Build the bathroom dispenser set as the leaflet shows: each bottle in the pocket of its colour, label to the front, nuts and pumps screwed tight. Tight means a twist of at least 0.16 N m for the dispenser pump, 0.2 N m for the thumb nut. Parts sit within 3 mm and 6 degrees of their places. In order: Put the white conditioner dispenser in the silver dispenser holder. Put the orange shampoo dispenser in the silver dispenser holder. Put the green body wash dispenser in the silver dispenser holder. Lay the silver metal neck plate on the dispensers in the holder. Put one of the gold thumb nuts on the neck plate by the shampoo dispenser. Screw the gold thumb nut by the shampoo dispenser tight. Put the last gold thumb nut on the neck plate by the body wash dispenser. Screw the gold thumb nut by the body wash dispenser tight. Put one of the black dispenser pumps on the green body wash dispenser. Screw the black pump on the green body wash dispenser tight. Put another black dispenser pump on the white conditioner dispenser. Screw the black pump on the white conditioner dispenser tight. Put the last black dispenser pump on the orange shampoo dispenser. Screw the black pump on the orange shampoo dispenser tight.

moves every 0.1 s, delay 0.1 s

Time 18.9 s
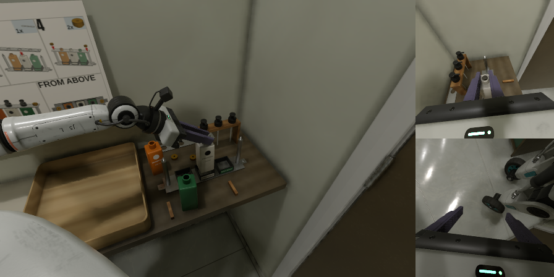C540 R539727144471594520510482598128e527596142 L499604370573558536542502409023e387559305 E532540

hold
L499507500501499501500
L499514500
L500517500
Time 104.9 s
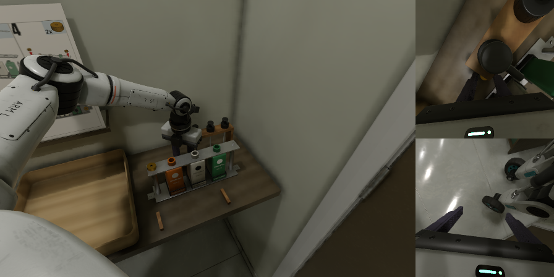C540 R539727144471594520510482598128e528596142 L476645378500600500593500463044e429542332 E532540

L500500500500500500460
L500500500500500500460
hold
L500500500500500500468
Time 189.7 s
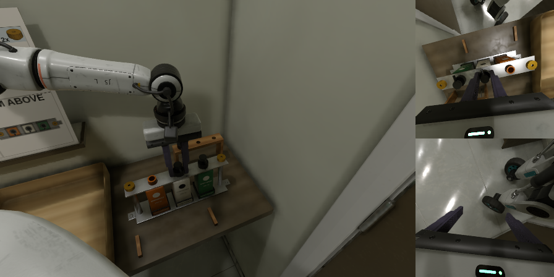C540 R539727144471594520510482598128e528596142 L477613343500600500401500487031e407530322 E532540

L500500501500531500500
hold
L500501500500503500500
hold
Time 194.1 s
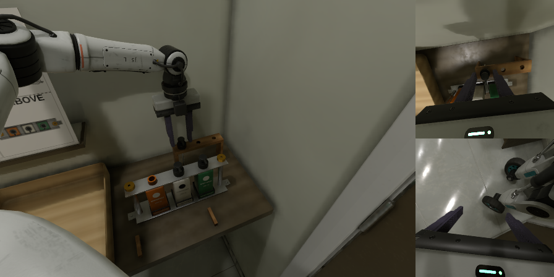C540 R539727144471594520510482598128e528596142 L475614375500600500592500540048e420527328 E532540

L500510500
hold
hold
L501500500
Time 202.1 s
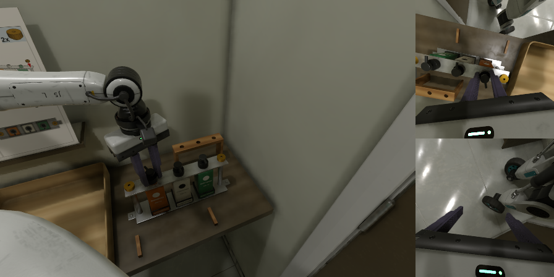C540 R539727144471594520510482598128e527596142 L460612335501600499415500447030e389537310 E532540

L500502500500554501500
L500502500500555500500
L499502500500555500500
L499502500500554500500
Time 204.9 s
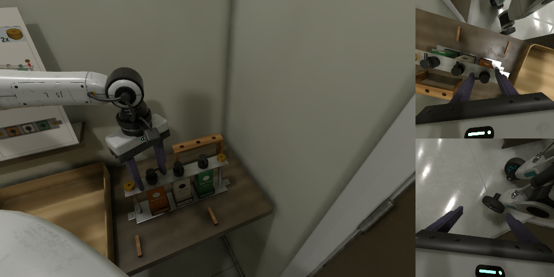C540 R539727144471594520510482598128e527596142 L460612335501600499448500414061e389536310 E532540

L500500500500447500500e501498500
L500500501500446500500
L500500500500446500500
L499500500500447501500
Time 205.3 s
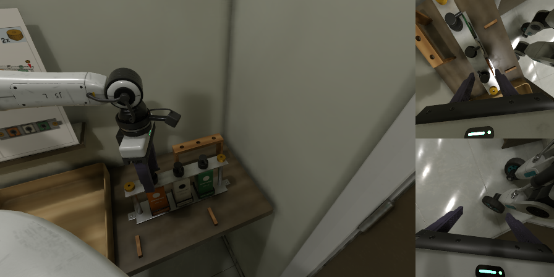C540 R539727144471594520510482598128e528596142 L460612335501600500527500404061e389536310 E532540

L500500500500447501500
L500500500500446500500
L500500500500450500500e499498499
L500500500500470500500
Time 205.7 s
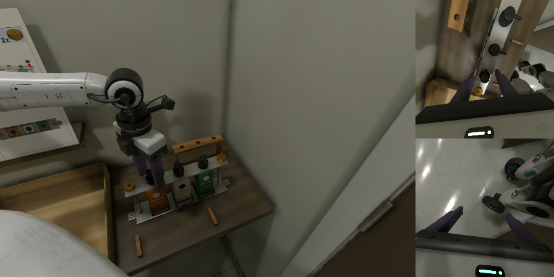C540 R539727144471594520510482598128e528596142 L460612335500600500588500453061e390536310 E532540

L500500500500490500500
hold
L500500500
L500500500500500500460
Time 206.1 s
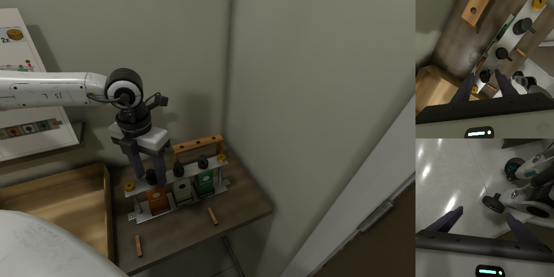C540 R539727144471594520510482598128e528596142 L460612335500600500592500461061e390536310 E532540

L500500500500500500460
L500500500500500500460
hold
L500500500500500500460
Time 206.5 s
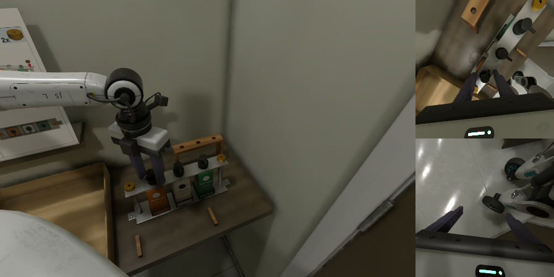C540 R539727144471594520510482598128e528596142 L460612335500600500592500461030e390536310 E532540

L500500500500500500470
L500500500500504500500
L500500500500523500500
L500500500501543500500
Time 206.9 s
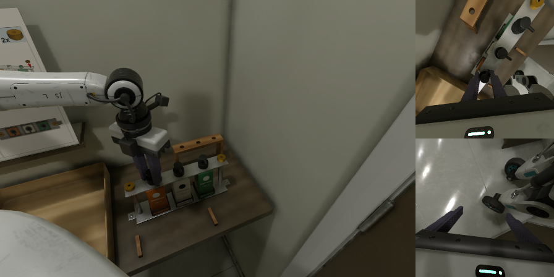C540 R539727144471594520510482598128e528596142 L460612335500600500585500447030e390536310 E532540

L500500500500552500500
L500500500500553500500e501498500
L500500500500554500500
L500500500500554500500
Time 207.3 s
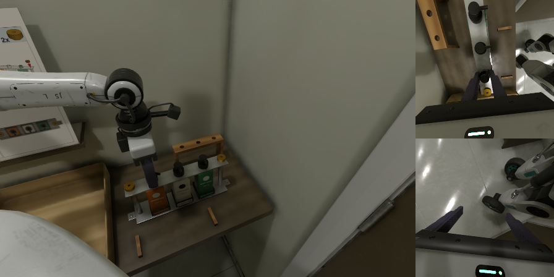C540 R539727144471594520510482598128e528596142 L460612335500600500521500402030e390536310 E532540

L500500500500553500500
L500500500500553500500
L500500500500554500500e501498500
L500500500500554500500
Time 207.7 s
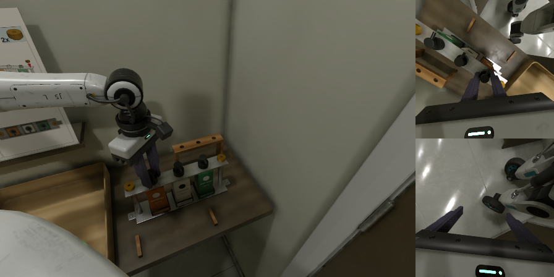C540 R539727144471594520510483598128e528596142 L460612335500600500443501418030e389536310 E532540

L500500499500554500500
L500500499500554500500
L500500499500553501500
L500500499499553501500e503497502
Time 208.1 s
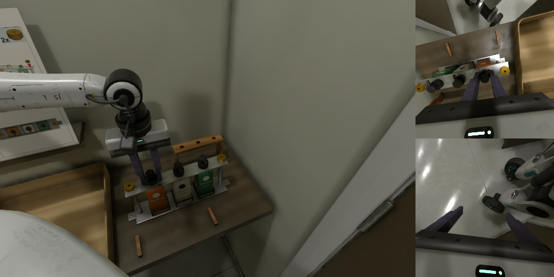C540 R539727144471594520510482598128e528596142 L460612335500600501401500486030e389537310 E532540

L500500499499554501500
L500500500500554500500
L500500500500554500500
L499500500500550500500
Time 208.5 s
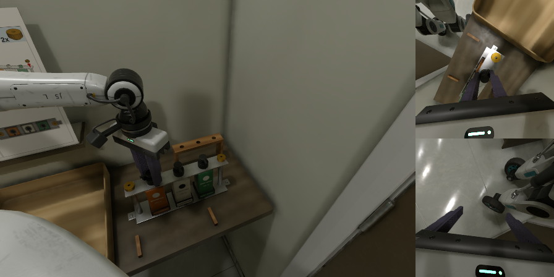C540 R539727144471594520510482598128e528596142 L460612335500600500423500564030e390536310 E532540

L499500500500531500500
hold
hold
hold
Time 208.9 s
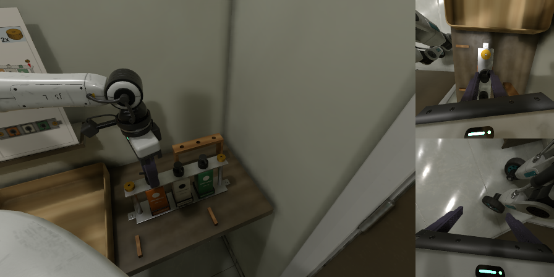C540 R539727144471594520510482598128e528596142 L460612335500600500443500582030e389537310 E532540

L500500499500500501531
hold
L500500500500500500500
L500500500
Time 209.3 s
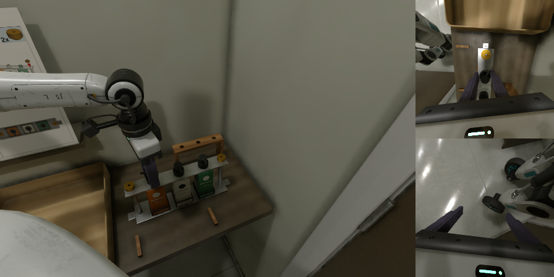C540 R539727144471594520510482598128e528596142 L460612335500600500443500582057e390537310 E532540

hold
hold
L500500500500488500500e501496500
L500500500500467500500
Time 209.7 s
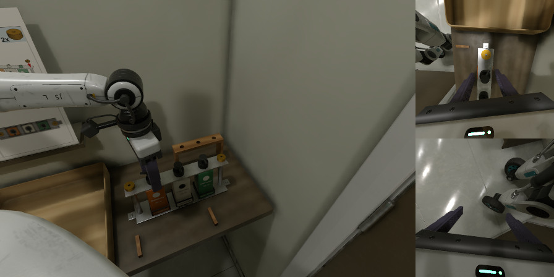C540 R539727144471594520510482598128e528596142 L460613335500600500437500578061e390536310 E532540

L500499500500453500500
L500500500500449500500
L500500500500448500500
L500500500500448500500
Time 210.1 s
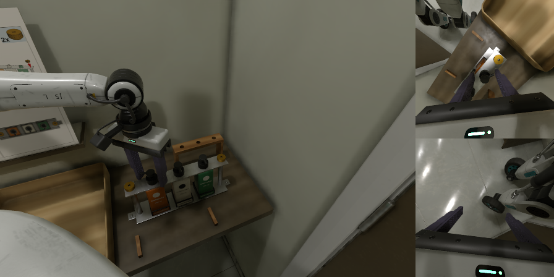C540 R539727144471594520510482598128e528596142 L460612335500600500401500513061e390536310 E532540

L500500500500448500500e500498500
L500500500500448500500
L500500500500448499500
L500500500500448499500
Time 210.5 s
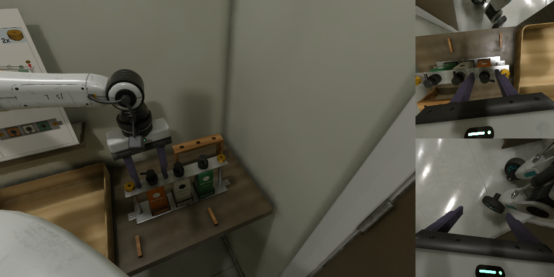C540 R539727144471594520510482598128e528597142 L460613335500600500421500438061e390537310 E532540

L500500500500448500500
L500500500500448500500e501497500
L500500500500448500500
L500500500500448500500
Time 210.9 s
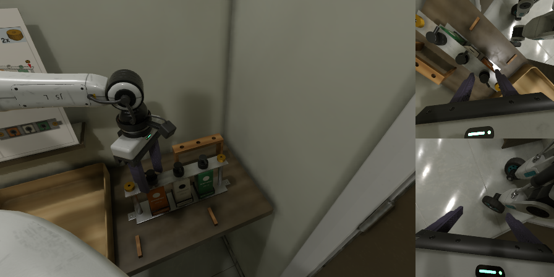C540 R539727144471594520510482598128e528596142 L460613335500600500490500401061e390536310 E532540

L500500500500448500500
L500500500500448499500
L500500500500449499500
L500500500500449500500e501497500
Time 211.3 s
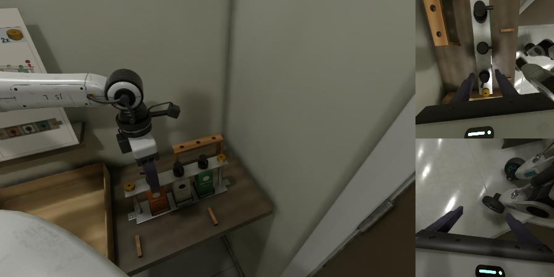C540 R539727144471594520510482598128e528596142 L460613335500600500564500423061e389537310 E532540

L500500500500448500500
L500499501500448500500
L499500500500448500500
L500500500500448500500
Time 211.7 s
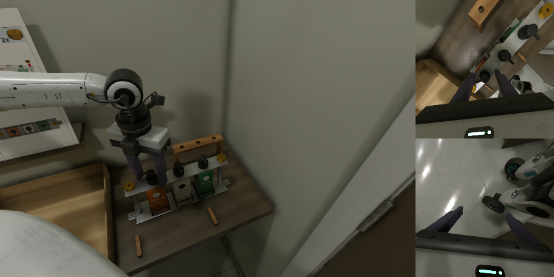C540 R539727144471594520510482598128e528596142 L460612335500600500600500492061e389536310 E532540

L500501500500448500500
L500500500500448500500e501497500
L500500500500448500500
L501499500500448500500
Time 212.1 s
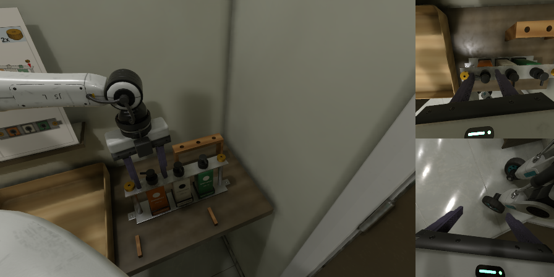C540 R539727144471594520510482598128e528596142 L460612335500600501575499566061e389536310 E532540

L500501499499448500500
L500500500500448500500
L500500500500460500500
L500500500500482500500
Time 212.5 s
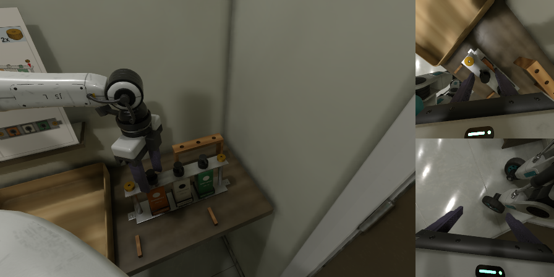C540 R539727144471594520510482598128e528596142 L460612335500600500513500599061e390536310 E532540

L500500500500496500500
hold
L500500500
L500500500500500500460
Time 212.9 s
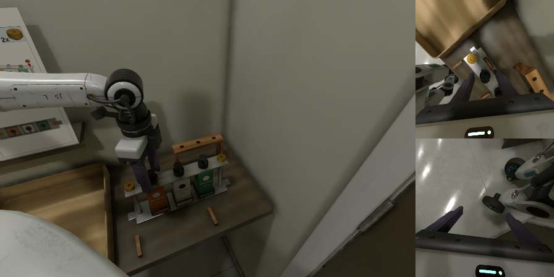C540 R539727144471594520510482598128e528596142 L460612335500600500509500600061e390537310 E532540

L500500500500500500460
L500500500500500500460
hold
L500500500500500500460
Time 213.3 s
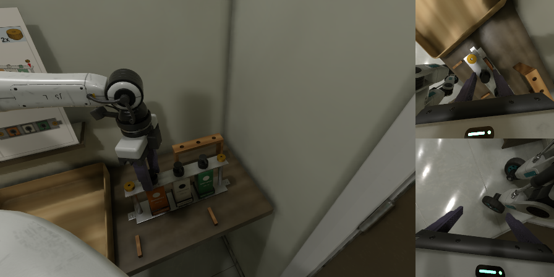C540 R539727144471594520510482598128e528596142 L460612335500600500509500600030e390537310 E532540

L500500500500500500470
hold
hold
L500500500500512500500
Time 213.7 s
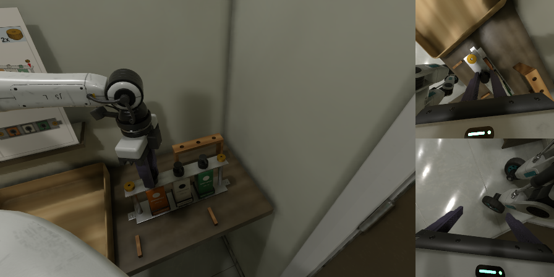C540 R539727144471594520510482598128e528596142 L460612335500600500509500600030e390537310 E532540

L500500500500533500500e501497500
L500500500500547500500
L500500500500551500500
L500500500500552500500
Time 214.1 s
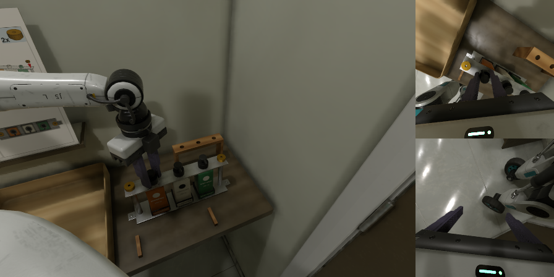C540 R539727144471594520510482598128e528596142 L460613335500600500566500575030e390536310 E532540

L500500500500552500500
L500500500500552500500
L500500500500552500500e501498500
L500500500500552500500
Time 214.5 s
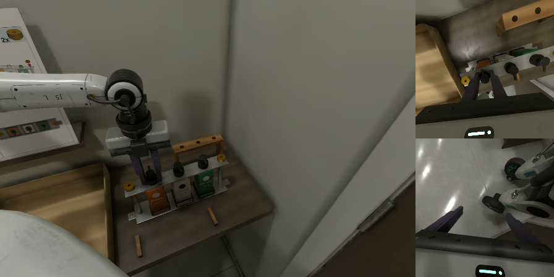C540 R539727144471594520510482598128e528596142 L460613335500600500600500506030e389536310 E532540

L500500499500552500500
L500500499500552500500
L500500500500551500500
L500500500500551501500e502496501
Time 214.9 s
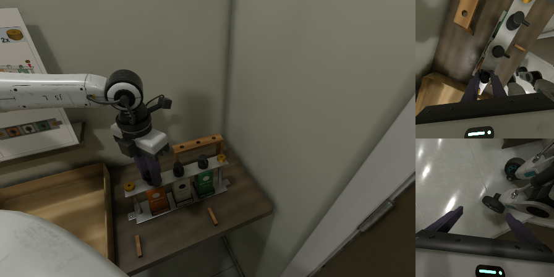C540 R539727144471594520510482598128e528596142 L460613335500600501574500433030e389537310 E532540

L500500500500552501500
L499500500500552500500
L499500500500552500500
L500500500500552500500
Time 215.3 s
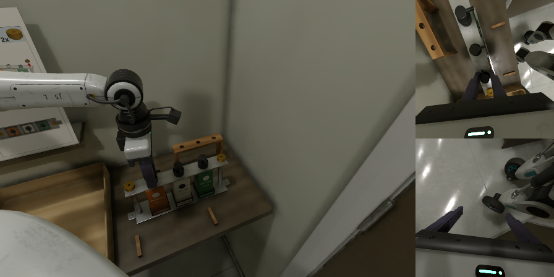C540 R539727144471594520510482598128e528596142 L460613335501600500504500400030e389536310 E532540

L500500500500552501500
L500500500500552501500e501497501
L500500500500552501500
L500500500500552500500
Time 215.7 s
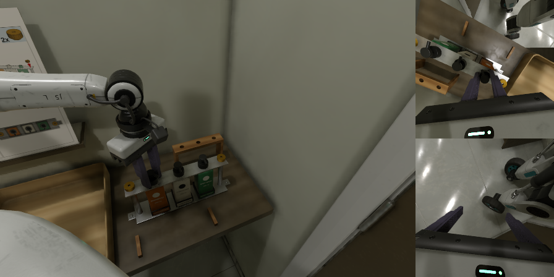C540 R539727144471594520510482598128e528596142 L460613335500600500431500427030e390536310 E532540

L499500500500552500500
L499500500500552500500
L500500500500552501500e501497501
L500500500500541501500
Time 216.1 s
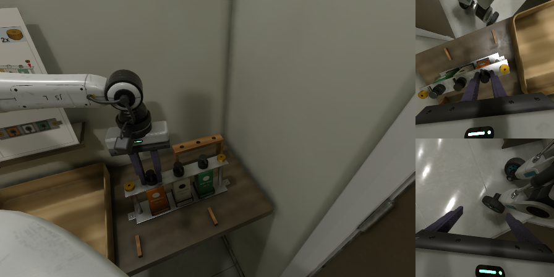C540 R539727144471594520510482598128e528596142 L460613335500600500400500497031e390536310 E532540

L500500500500520500500
hold
hold
L500500500500501500518
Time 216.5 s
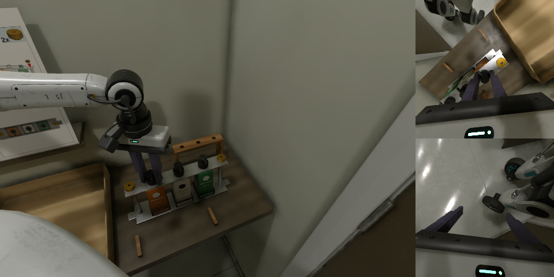C540 R539727144471594520510482598128e528596142 L460613335500600500401500514030e390536310 E532540

hold
hold
hold
L500499500
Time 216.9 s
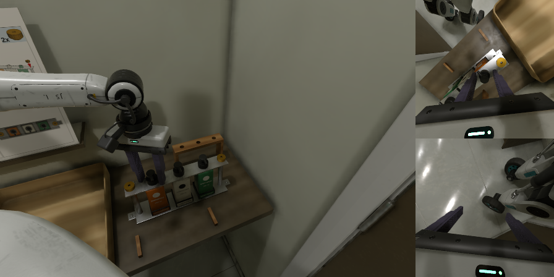C540 R539727144471594520510482598128e528596142 L460613335500600500401500514048e390536310 E532540

L500491500
L500480500
L501470499
L503464497
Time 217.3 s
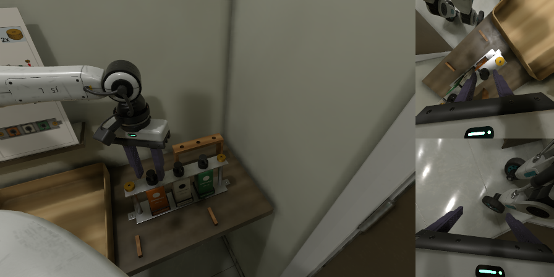C540 R539727144471594520510482598128e528596142 L460605335500600500401500514048e389535309 E532540

L512463493
L521466487e517480512
L531474482e524475516
L535482478e528475517
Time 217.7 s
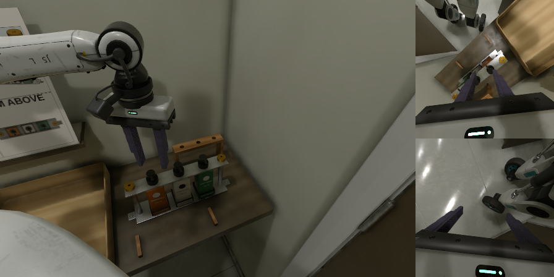C540 R539727144471594520510482598128e528596142 L469590330500600500401500514048e395527314 E532540

L530487481
L520489488
L510494494
hold
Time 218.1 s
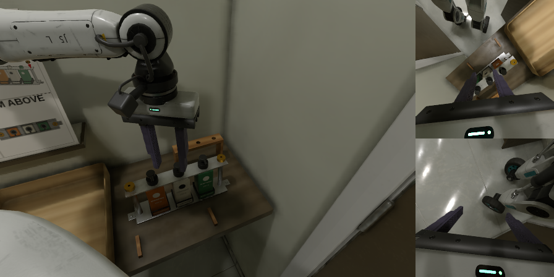C540 R539727144471594520510482598128e528597142 L478586324500600500401500514048e403521318 E532540

L500500500
hold
hold
hold
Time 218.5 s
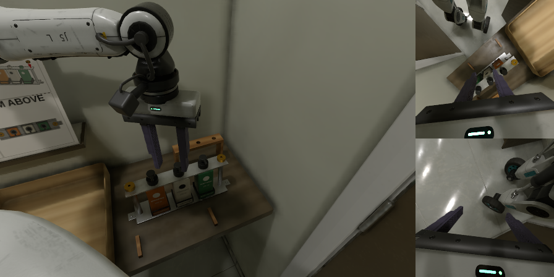C540 R539727144471594520510482598128e528597142 L478586324500600500401500514048e403521318 E532540

hold
hold
hold
hold
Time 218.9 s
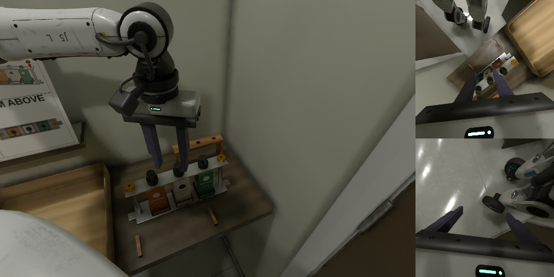C540 R539727144471594520510482598128e528597142 L478586324500600500401500514048e403521318 E532540

hold
hold
hold
hold
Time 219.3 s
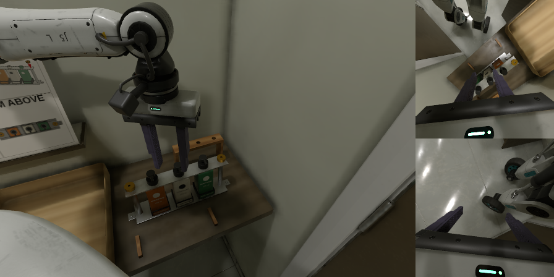C540 R539727144471594520510482598128e528597142 L478586324500600500401500514048e403521318 E532540

hold
hold
hold
hold
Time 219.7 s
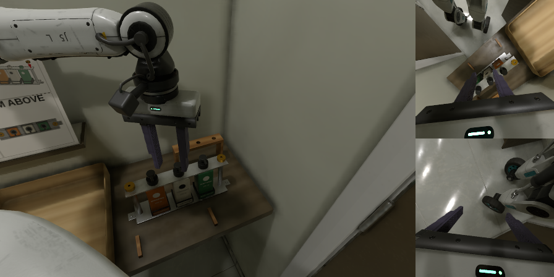C540 R539727144471594520510482598128e528597142 L478586324500600500401500514048e403521318 E532540

done
